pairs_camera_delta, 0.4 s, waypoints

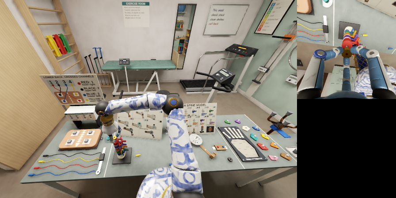R -220 244 632, -1 79 62, 95 21 -24, 22, tips 0 -18 146, 17 10 145, -17 10 146. Base. Camera 852, 0 -79 -61

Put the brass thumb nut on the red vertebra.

position x=-1 y=+8 z=+8 rotation rx=+0.4 ry=+0.1 rz=+0.4 grip=-15 thumb thumb_x=+0 thumb_y=+14 thumb_z=-7 index index_x=-16 index_y=-8 index_z=-8 middle middle_x=+17 middle_y=-10 middle_z=-10 | base forward=+0 left=+0 turn_left=+0.0
